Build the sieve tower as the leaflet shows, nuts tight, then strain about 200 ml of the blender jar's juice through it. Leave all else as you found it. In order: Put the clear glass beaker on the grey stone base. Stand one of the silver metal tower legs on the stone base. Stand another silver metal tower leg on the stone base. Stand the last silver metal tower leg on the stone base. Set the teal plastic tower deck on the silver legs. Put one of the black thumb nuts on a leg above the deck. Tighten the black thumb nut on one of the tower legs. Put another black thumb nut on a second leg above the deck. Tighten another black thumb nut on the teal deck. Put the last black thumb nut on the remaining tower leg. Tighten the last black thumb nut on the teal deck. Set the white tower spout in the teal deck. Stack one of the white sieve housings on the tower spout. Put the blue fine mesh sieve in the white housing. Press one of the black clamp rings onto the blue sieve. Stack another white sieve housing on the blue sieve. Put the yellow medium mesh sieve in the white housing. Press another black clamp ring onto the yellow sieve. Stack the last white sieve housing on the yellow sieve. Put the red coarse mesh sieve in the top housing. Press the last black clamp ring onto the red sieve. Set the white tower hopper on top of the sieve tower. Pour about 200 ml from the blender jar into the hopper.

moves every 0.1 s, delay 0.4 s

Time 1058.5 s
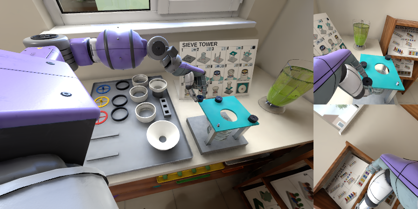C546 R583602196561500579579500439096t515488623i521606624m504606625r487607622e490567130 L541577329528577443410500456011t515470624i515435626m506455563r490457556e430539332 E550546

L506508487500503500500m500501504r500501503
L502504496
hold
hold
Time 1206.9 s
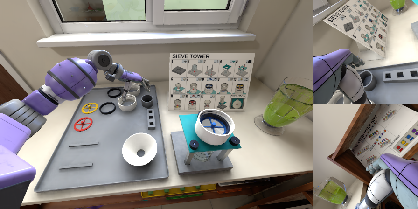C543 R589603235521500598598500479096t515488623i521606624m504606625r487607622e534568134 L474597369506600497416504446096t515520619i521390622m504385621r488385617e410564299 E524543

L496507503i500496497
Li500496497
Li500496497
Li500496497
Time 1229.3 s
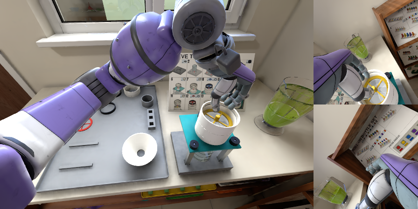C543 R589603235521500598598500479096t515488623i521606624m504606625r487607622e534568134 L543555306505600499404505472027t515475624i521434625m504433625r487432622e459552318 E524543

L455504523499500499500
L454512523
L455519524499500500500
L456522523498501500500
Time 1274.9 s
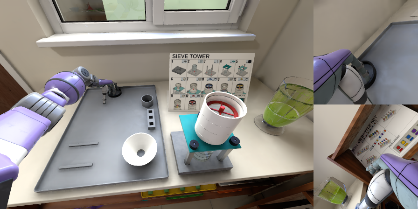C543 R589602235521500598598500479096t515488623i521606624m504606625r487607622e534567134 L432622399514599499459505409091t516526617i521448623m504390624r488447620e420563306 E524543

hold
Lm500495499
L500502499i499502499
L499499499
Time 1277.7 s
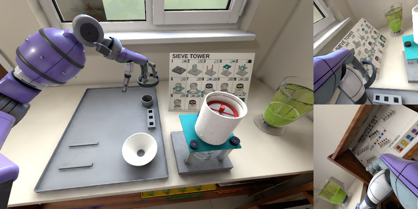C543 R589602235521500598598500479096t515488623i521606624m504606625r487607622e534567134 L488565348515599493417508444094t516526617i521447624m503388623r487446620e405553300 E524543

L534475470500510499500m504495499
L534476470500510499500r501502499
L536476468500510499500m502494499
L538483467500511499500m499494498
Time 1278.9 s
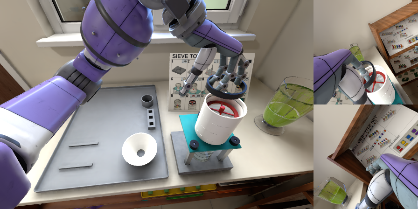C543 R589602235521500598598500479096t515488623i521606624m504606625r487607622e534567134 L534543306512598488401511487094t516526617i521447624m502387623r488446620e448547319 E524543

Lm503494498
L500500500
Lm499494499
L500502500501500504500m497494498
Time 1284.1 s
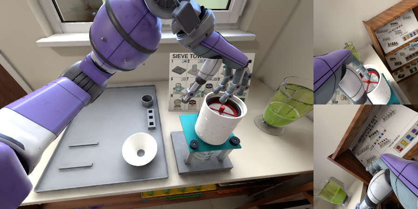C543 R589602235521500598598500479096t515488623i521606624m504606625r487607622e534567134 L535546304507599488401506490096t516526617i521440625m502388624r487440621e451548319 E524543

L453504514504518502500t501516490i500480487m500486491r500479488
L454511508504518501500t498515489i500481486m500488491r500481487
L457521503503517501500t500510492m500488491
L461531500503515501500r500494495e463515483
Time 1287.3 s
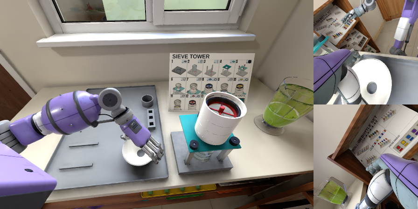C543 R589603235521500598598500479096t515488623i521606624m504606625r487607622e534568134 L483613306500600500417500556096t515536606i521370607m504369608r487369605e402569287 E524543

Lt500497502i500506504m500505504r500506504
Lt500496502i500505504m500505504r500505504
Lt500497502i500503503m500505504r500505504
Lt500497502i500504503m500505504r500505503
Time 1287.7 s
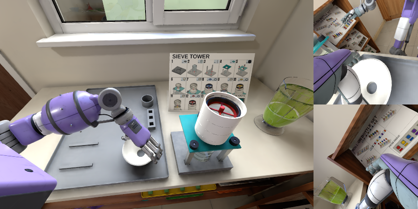C543 R589603235521500598598500479096t515488623i521606624m504606625r487607622e534568134 L483613306500600500417500556096t515532611i521375611m504375613r487375610e401569287 E524543

Li500506504m500506504r500506504
Lt500503498i500501500m500506503r500505503
Lt500502499i500501501m500501501r500505503
Lt500494503i500503501m500501500
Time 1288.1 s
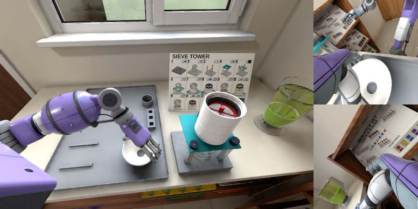C543 R589603235521500598598500479096t515488623i521606624m504606625r487607622e534568134 L483613306500600500417500556096t515528613i521380616m504381618r487381615e401569287 E524543

Lt500489506i500506503m500503500
Lt500486506i500508503m500504500
L500499500t499489505m500505501r500504501
L500493500t498493503i499510504
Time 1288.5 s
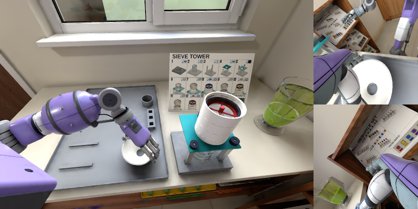C543 R589603235521500598598500479096t515488623i521606624m504606625r487607622e534568134 L483613306500600500417500556096t515529613i521383617m504385621r487387618e401569287 E524543

L501484500t496494502m500507502r501506502
L507467500r501505502
L514452500500498500500
L518445500500497500500t495495501i500511504
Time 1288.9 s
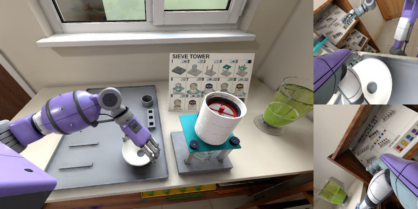C543 R589603235521500598598500479096t515488623i521606624m504606625r487607622e534568134 L483613306499600500417500556096t517524617i521382617m504384620r487386618e401569288 E524543

L520446500500497500500
L521447500499497500500
L521447500499497500500t494496501i500511505m501508502r502506502
L521447500500496500500
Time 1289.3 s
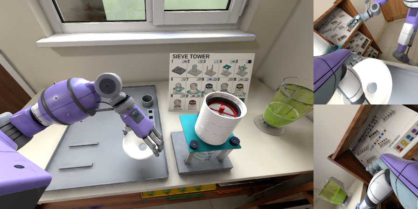C543 R589603235521500598598500479096t515488623i521606624m504606625r487607622e534568134 L487597306500600500416500554096t517524617i521382617m504384620r487386618e404567292 E524543

L521447499500496500500
L521447499500497500500
L523448500500496499500t497496501
L531454500500495499500
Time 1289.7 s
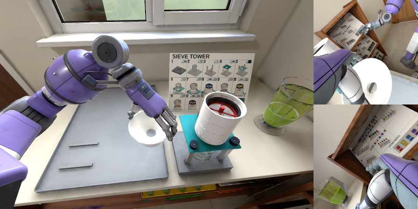C543 R589603235521500598598500479096t515488623i521606624m504606625r487607622e534568134 L496574306499600500414500550096t516524617i522382617m504384620r488386618e415564303 E524543

L539462500500494500500
L545467501500493500500
L548472500500492500500
L551480500500491499500
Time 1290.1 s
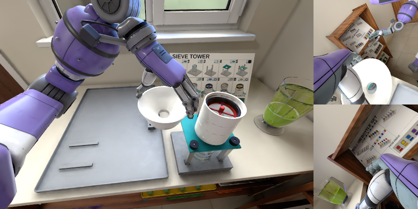C543 R589603235521500598598500479096t515488623i521606624m504606625r487607622e534568134 L506552306500600500411500545096t515524617i522382617m504384620r488386618e430554314 E524543

L552489500500491499500
L544499501500493499500
L534505501501494499500
L518505500t498496501r500507502
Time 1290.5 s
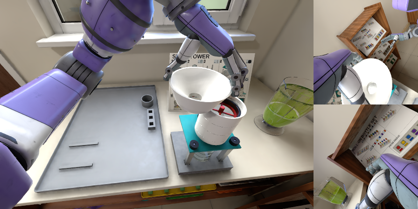C543 R589603235521500598598500479096t515488623i521606624m504606625r487607622e534568134 L526538306499600499406499535096t515524617i522382617m504384620r488386618e450542320 E524543

L506502500500499499500
hold
hold
hold
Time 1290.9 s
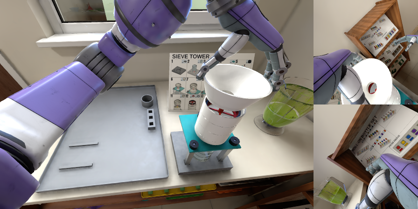C543 R589603235521500598598500479096t515488623i521606624m504606625r487607622e534568134 L543538306499600500403499525096t516524617i522382617m504384620r488386618e466538320 E524543

Lt496496501i499511504r501505502
L501502500501500504500
L502507501501499511500
L503509501501499512500
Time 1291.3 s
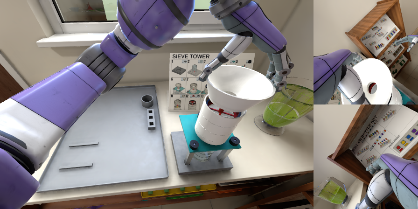C543 R589603235521500598598500479096t515488623i521606624m504606625r487607622e534568134 L543538306500600499403500525096t517524617i522382617m504385620r487387618e466538320 E524543

L502508500
L501506500500500502500
L501503500
L503500499
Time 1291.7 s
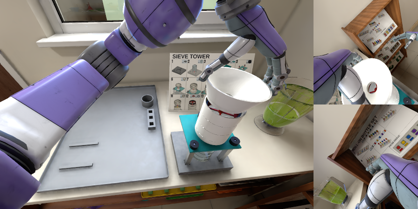C543 R589603235521500598598500479096t515488623i521606624m504606625r487607622e534568134 L544540306490599500403490524096t517524617i522382617m504385620r487386618e468536320 E524543

L504499499
L501500500500500498500
L498502501499500495500
L496503501498500493500
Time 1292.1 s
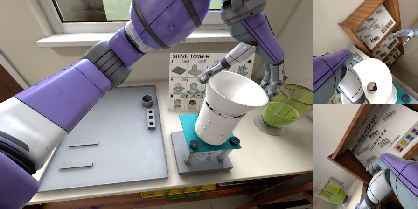C543 R589603235521500598598500479096t515488623i521606624m504606625r487607622e534568134 L544542306486599500404486524096t517524617i522382617m504385620r487386618e470536319 E524543

L495504501498500492500
L496505501499500493500
L497506500
L499504500
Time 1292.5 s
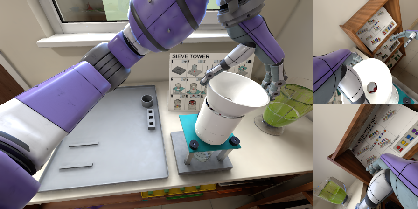C543 R589603235521500598598500479096t515488623i521606624m504606625r487607622e534568134 L544543306491600499403491524096t517524617i522382617m504385620r487386618e469537319 E524543

L500502500
hold
hold
Lt496498501i500506503m501504501r501503501
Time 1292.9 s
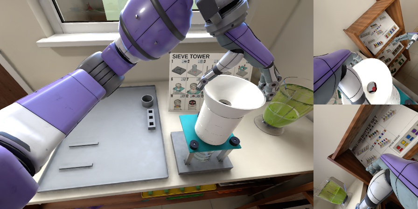C543 R589603235521500598598500479096t515488623i521606624m504606625r487607622e534568134 L543545306499600498403499524096t517524617i522382617m504385620r487386618e464543320 E524543

Lt500501500i500500501m500500501r500500501
Lt498501499i500499499m500499499r500499499
Lt503501499i500499499m500499499r500499499
Lt501502498i500499498m500498498r500498498
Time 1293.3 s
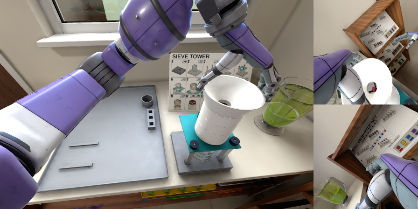C543 R589603235521500598598500479096t515488623i521606624m504606625r487607622e534568134 L543545306498600498403499524096t517524617i522382617m504385620r488386618e464543320 E524543

Lt500503498i500498498m500497498r500497498
Lt496508493i499491492m500490492r500489492
Lt498509491i499490492m500489491r500486489
Lt499506493i499493494m500491491
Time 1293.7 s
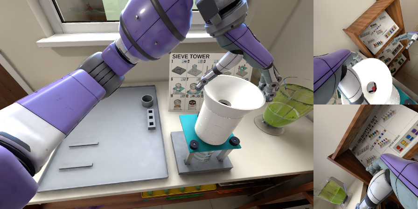C543 R589603235521500598598500479096t515488623i521606624m504606625r487607622e534568134 L543545306498600498403499524096t518526616i522380616m504383619r487384617e464543320 E524543

hold
Lm500498498
hold
L500490500
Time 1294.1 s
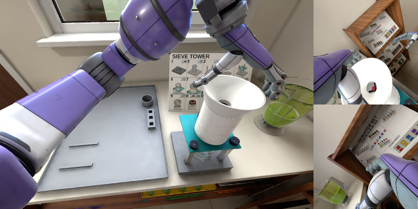C543 R589603235521500598598500479096t515488623i521606624m504606625r487607622e534568134 L543545306498600498403499524096t516536607i521370607m504371610r487371606e464543320 E524543

L500473500e505479502
L500469500
L500483500
L500496500
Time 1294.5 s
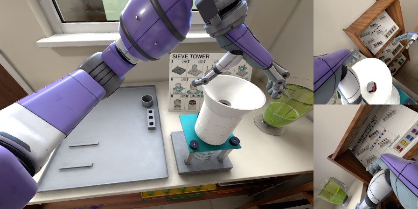C543 R589603235521500598598500479096t515488623i521606624m504606625r487607622e534568134 L543545306498600498403499524096t516536606i521370607m504369608r487369605e464543320 E524543

hold
hold
E492500
E469497
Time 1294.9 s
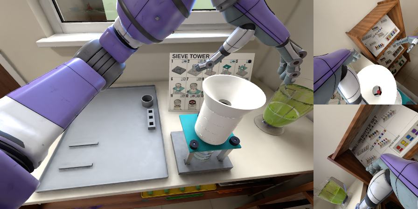C543 R589602235521500598598500479096t515488623i521606624m504606625r487607622e534567134 L543536306498600498403499524096t516536606i521370607m504369608r487369605e466535320 E524543

E435494
E403490
E383488
E381488
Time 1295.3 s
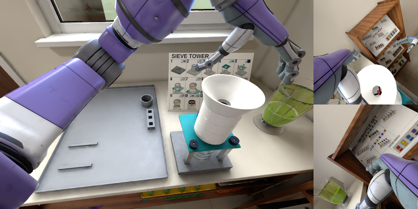C543 R589602236519500598598500481096t515488623i521606624m504606625r487607622e536567135 L542536307498600498403499523096t516536606i521370607m504369608r487369605e465535320 E523543

E397489
E428493
hold
hold
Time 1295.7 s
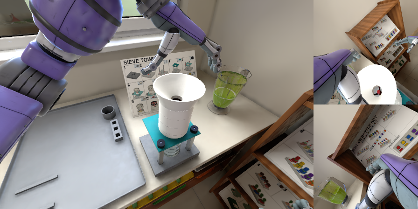C541 R579603270480500598598500520096t515488623i521606624m504606625r487607622e570568156 L508536317499600497401499483096t516536606i521370607m504369608r487369605e432536298 E500541

hold
hold
hold
hold
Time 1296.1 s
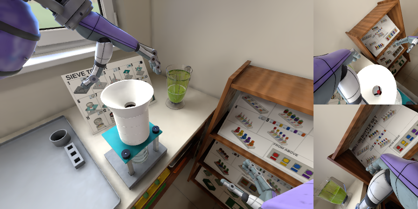C539 R563604291451500587587500549096t515488623i521606624m504606625r487607622e588569180 L481537315500600497411499454096t516536606i521370607m504369608r487369605e414537274 E483539

hold
Rt500499500i500502500
Rt500492497i500509496m500505498r500502499
Rt498485492i500516490m500513492r500510495
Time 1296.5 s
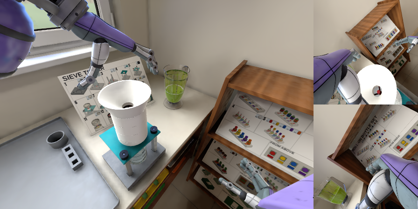C539 R562604292450500587587500550096t515488623i521606624m504606625r487607622e589569181 L480537315500600497412499453096t516536606i521370607m504369608r487369605e414537273 E482539

Rt500480487i500521485m500518487r500514491
Rt501484487m500518486r500520485
Rt503490491i500510491
Rt501496495i500504496m500506495
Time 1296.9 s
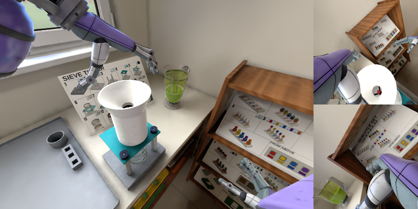C539 R562604292450500587587500550096t515484621i521610623m504609624r487608621e589569181 L480537315500600497412499453096t516536606i521370607m504369608r487369605e414537273 E482539

Rt498499498r500503497
Rt499500500i500499501m500500501r500500501
R501506502499502499500t500501500m500499500r500497502 L493502503501499498500
R502517507497504498500t500507505i500495503m500497501 L483505506503498495500
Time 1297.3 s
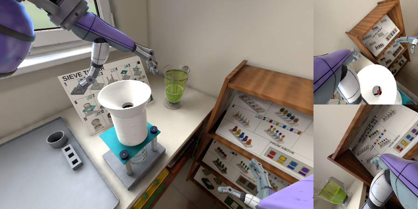C539 R562604292450500587587500550096t516464608i521629608m504629609r487629606e589569181 L480537315500600497412499453096t516536606i521370607m504369608r487369605e414537273 E482539

R497523519497506498500t500503502i500497502m500497502r500498501e485529511 L469509509505496491500
R490524534499508498500t500505503i500496502m500498501e482543524 L457513512507494487500
R484516545501508499500t500512507i500492504m500496502e484548535 L450516512509492486500
R480505549502505500500t500499500i500501500m500500501e484544539 L449516509510492486500
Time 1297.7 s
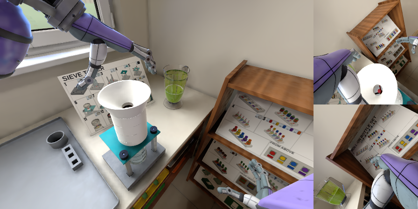C539 R563606292452502588588500548096t515465607i521629608m504629609r487628607e588570181 L478538316502600498412501452096t516536606i521370607m504369608r487369605e413538273 E482539

R478495549503503501500t500500501i500500501m500500501e488537543 L453521505510493487500
R478489549505502501500t500492496i500505498m500502500e486532543 L458530502509493488500
R479485549505501500500e480529542 L462539500508494490500
R480482547504501501500e482524543 L466543498507495492500
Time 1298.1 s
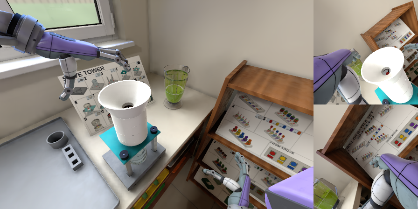C539 R559614308462502592592498539096t515474613i521621612m504625611r487627607e581586190 L461543321520597511419523446096t516536606i521370607m504369608r487369605e402549261 E482539

R480480548504501501500e488520548 L468547495507495492500
R481480548504501500500e486516549 L469547494507495492500
R481480549503501500500e480514548 L469548492507495492500
R482482548501501500500e479509548 L469546491508495493500
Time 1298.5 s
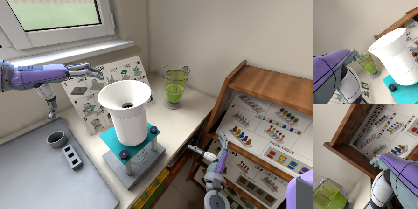C539 R549609330464495593593497536096t515468610i521626610m504627611r487627607e574601209 L443557322535590526430543443096t516536606i521370607m504369608r487369605e394565242 E482539

R483486550498502500500e485504554 L469547490508495493500
R485492553496503500500e484500555 L469548489507495493500
R487503552492503499500e481496551 L475541489506496494500
R489513550489504499500e484492549 L481531491505497496500
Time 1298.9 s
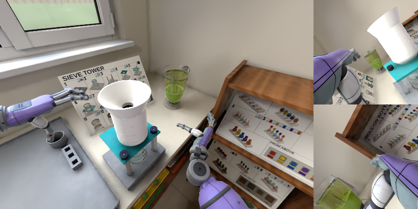C539 R541600350465490593594496534096t515467610i521626610m504627611r487627607e567608229 L430576320543582539441558444096t516536606i521370607m504369608r487369605e394577224 E482539

R493520540488504499500e487491540 L488519494503498498500
R497522528489503499500 L495508498501499499500
R498516514492501499500 L499501500
hold
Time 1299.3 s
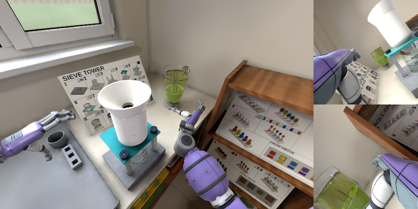C539 R534600376470499596596498530096t515467610i521626610m504627611r487627607e558608258 L418595315548572551451570447096t516536606i521370607m504369608r487369605e402589211 E482539

hold
hold
hold
R501501507500497500500
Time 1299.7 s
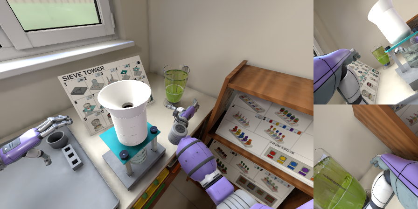C539 R533607383473510596596500527096t515467610i521626610m504627611r487627607e555606265 L416597315548571552452571448096t516536606i521370607m504369608r487369605e403590211 E482539

R502501515500494500500
R503501523500490500500
R502502528500487500500
R498501530500487500500
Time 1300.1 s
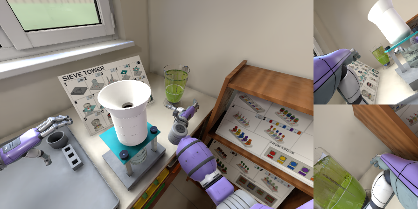C539 R533607383472511596596500528096t515467610i521626610m504627611r487627607e555606265 L416597315548571552452571448096t516536606i521370607m504369608r487369605e402590211 E482539

R494502529499489500500
R490502527499492500500
R487502527500494500500
R488502521500496500500
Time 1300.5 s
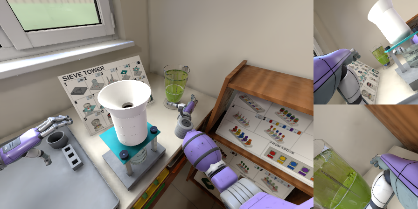C539 R534607394458510590591500542096t515467610i521626610m504627611r487627607e559603271 L416597315548571552452571448096t516536606i521370607m504369608r487369605e402590211 E482539

R491501515
R496501508500499500500
hold
R500500500
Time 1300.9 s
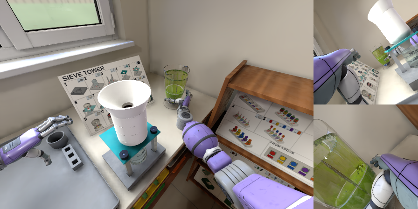C539 R529608405448510585585500552096t515467610i521626610m504627611r487627607e556597281 L416597315548571552452571448096t516536606i521370607m504369608r487369605e402590211 E482539

hold
Rt500503503i500496503m500497503r500498502
Rt500506504i500494504m500495504r500496504
Ri500494504m500495504r500496504
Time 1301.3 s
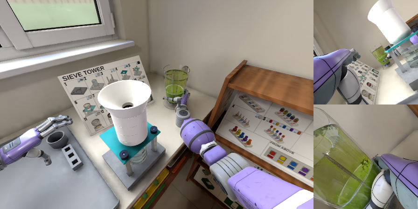C539 R527608408447510584584500554096t515467610i521626610m504627611r487627607e554594285 L416597315548571552452571448096t516536606i521370607m504369608r487369605e402590211 E482539

Rt500503502i500495504m500494504r500495504
Rt500497498m500495504r500495504
Rt500496497i500496503m500495504r500495504
Ri500495503m500495503r500495504
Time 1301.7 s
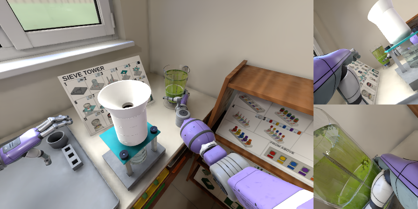C539 R527608408447510584584500554096t515470612i521622613m504623614r487625610e554594285 L416597315548571552452571448096t516536606i521370607m504369608r487369605e402590211 E482539

Ri500495504m500494504r500494504
Ri500496503m500494503r500494504
Ri500494503m500494503r500493503
Ri500492504m500494503r500493503
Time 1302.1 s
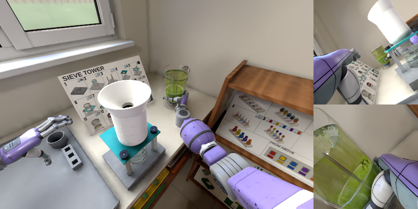C539 R527608408447510584584500553096t515468611i521617617m504618619r488619615e553594285 L416597315548571552452571448096t516536606i521370607m504369608r487369605e402590211 E482539

Rm500494503r500494502
Ri500495503m500494503
Ri501500500m500494502r500497501
Rm500494501r500493501 L500500500
